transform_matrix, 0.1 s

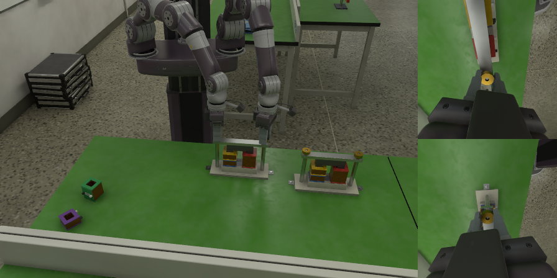R 433 110 164, 0 0 -100, -100 6 0, 27. L 465 287 164, 0 0 -100, -87 49 0, 27. Base. Camera 1566 52 948, -82 2 -58, 4 100 -2
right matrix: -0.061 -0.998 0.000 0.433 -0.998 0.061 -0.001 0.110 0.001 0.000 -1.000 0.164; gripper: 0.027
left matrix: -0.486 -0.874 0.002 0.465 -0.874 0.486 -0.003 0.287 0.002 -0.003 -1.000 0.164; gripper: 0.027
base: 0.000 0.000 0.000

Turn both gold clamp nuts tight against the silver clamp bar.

right matrix: -0.506 -0.862 -0.002 0.433 -0.862 0.506 -0.001 0.108 0.002 0.001 -1.000 0.164; gripper: 0.019
left matrix: -0.823 -0.567 0.002 0.465 -0.567 0.823 -0.001 0.287 -0.001 -0.002 -1.000 0.164; gripper: 0.019
